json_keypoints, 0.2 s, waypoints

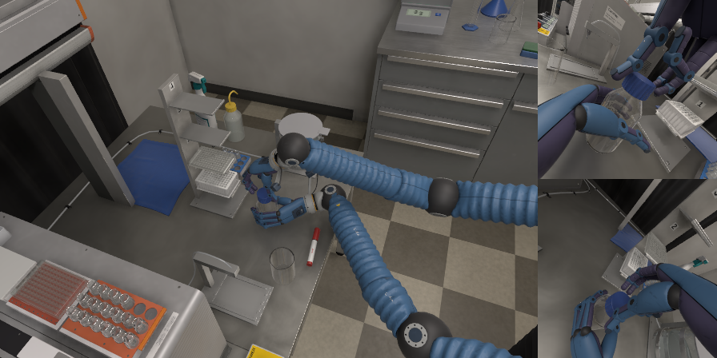R 1013 -175 141, 0 2 -100, 99 -13 -1, 65, tips 15 2 143, 24 82 142, 6 82 142, -9 31 70. L 1041 -197 58, 95 -15 -26, -15 -99 0, 57, tips 15 -4 145, 22 -82 141, 6 -69 143, -10 -85 138. Camera 644 476 1016, 32 -60 -74, -92 -39 -8
{"right": {"points": [1013.0, -176.9, 260.8, 970.3, -169.7, 141.0, 1055.0, -180.4, 140.6], "thumb": [15.1, 1.6, 143.0], "index": [23.6, 82.1, 142.3], "middle": [6.3, 81.9, 141.9], "ring": [-8.6, 31.2, 70.1]}, "left": {"points": [926.8, -179.4, 88.6, 1035.4, -235.2, 57.5, 1047.3, -159.4, 57.7], "thumb": [15.4, -3.8, 145.4], "index": [22.5, -81.7, 141.3], "middle": [6.0, -69.2, 142.8], "ring": [-10.5, -84.5, 137.7]}}

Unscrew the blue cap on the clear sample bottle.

{"right": {"points": [1013.2, -175.5, 260.5, 993.5, -143.7, 140.7, 1032.4, -205.9, 140.3], "thumb": [15.2, 5.5, 143.8], "index": [23.6, 74.4, 142.3], "middle": [6.3, 74.5, 141.9], "ring": [-8.6, 31.7, 69.6]}, "left": {"points": [926.8, -179.8, 88.9, 1036.4, -228.3, 57.2, 1046.0, -167.1, 57.4], "thumb": [15.3, -27.5, 146.2], "index": [22.0, -70.1, 140.8], "middle": [5.8, -49.5, 135.6], "ring": [-10.5, -81.5, 137.5]}}
